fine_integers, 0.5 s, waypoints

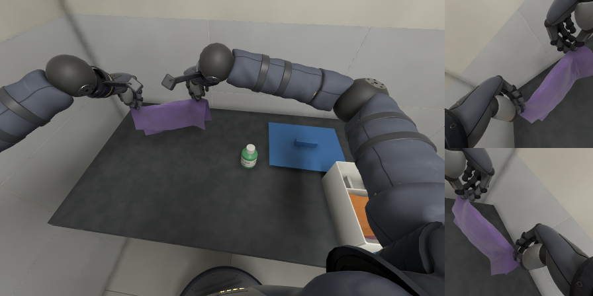R 627 -69 263, 22 -1 -97, 95 23 21, 0, tips 16 42 122, 21 56 124, 4 56 125, -13 53 122, -27 55 109. L 638 113 263, 22 -1 -98, -92 34 -21, 0, tips 16 -41 123, 21 -55 125, 4 -55 124, -12 -51 122, -27 -53 109. Base. Head -15 50. Camera 124 -21 606, 62 -17 -77, -26 -97 0
62676,-6942,26275,18296,23181,1938,0,1579,4214,12161,2123,5589,12427,373,5641,12462,-1258,5291,12155,-2716,5476,10919,63819,11336,26302,-17044,24238,-2035,0,1577,-4100,12283,2082,-5532,12527,394,-5534,12434,-1242,-5080,12190,-2697,-5282,10943,0,0,0,-2636,8734

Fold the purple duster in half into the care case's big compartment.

62604,-9649,26816,17868,23495,2032,0,1584,4668,11998,2059,5353,12321,388,5447,12376,-1259,5329,12157,-2751,5522,10920,63076,8682,26823,-17363,23910,-1997,0,1660,-4922,11969,2035,-4849,12289,406,-5465,12439,-1241,-5136,12187,-2712,-5432,10942,-1,0,11,-2638,8734
